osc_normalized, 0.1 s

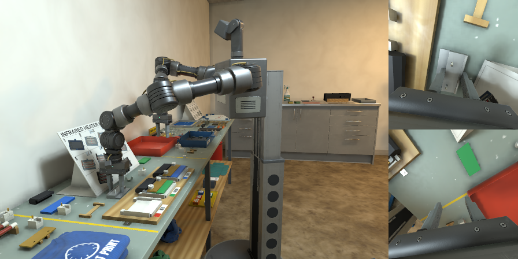R 442 -157 147, 0 0 -100, 77 -64 0, 55. L 637 294 21, 0 0 -100, 96 -29 0, 37. Base. Camera 420 1377 461, -10 -98 -18, -99 11 -2

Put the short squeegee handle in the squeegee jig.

[0.000, 0.000, 0.000, 0.000, 0.000, 0.000, 0.00, 0.000, 0.001, 0.100, -0.001, 0.000, -0.013, 0.49, 0.000, 0.000, 0.000]
